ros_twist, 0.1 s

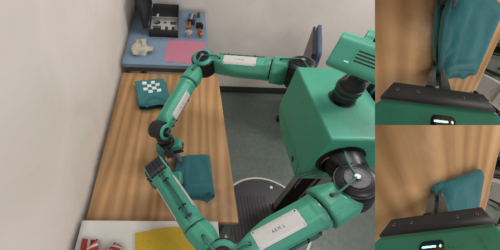R 553 -62 19, -38 8 -92, -93 1 38, 7. L 549 85 19, -38 -6 -92, -92 2 38, 8. Base. Camera 566 560 999, -5 -65 -76, -100 1 5

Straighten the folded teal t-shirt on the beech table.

right_twist: {linear: {x: -0.007, y: 0.009, z: 0.031}, angular: {x: 0.00, y: 0.00, z: 0.00}}
right_gripper: {position: 0.007}
left_twist: {linear: {x: 0.003, y: 0.001, z: 0.031}, angular: {x: 0.00, y: 0.00, z: 0.00}}
left_gripper: {position: 0.007}
cmd_vel: {linear: {x: 0.000, y: 0.000}, angular: {z: 0.00}}
